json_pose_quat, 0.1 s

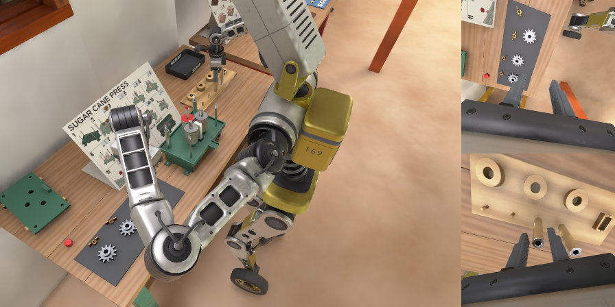R 444 -395 96, 0 0 -100, 40 -92 0, 33. L 330 319 307, 0 0 -100, -100 1 0, 42. Base. Camera -20 646 975, 20 -58 -79, -92 -38 5
{"right": {"position": [0.444, -0.395, 0.096], "rotation": [0.001, -0.979, -0.205, -0.001], "gripper": 0.033}, "left": {"position": [0.330, 0.319, 0.307], "rotation": [0.001, -0.703, 0.711, -0.002], "gripper": 0.042}, "base": [0.000, 0.000, 0.000]}

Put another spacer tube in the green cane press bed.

{"right": {"gripper": 0.000}}
